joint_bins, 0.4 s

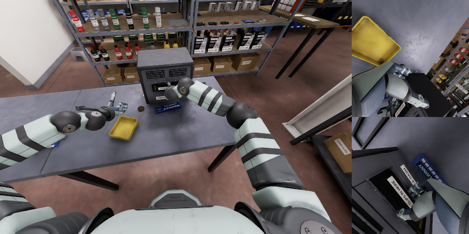R joints 86 9 100 70 52 40 117, 696 21 128, 97 24 -2, -2 -1 -100, 44, tips 13 9 105, 18 65 105, 3 66 105, -11 65 102. L joints 99 71 79 124 35 38 118, 574 272 159, 98 -11 14, -14 3 99, 75, tips 12 5 105, 17 -81 107, 3 -84 105, -10 -84 103. Torso joints 695. Base. Camera 130 -1 571, 61 -2 -79, -4 -100 0

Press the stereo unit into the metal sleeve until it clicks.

127 130 129 136 132 132 133 97 126 112 133 129 138 130 128 132 129 128 130 128 128 129 128 129 129 128 128 238 128 128 128 128 128 128 128 128 128 128 128 128 128 128 128 128
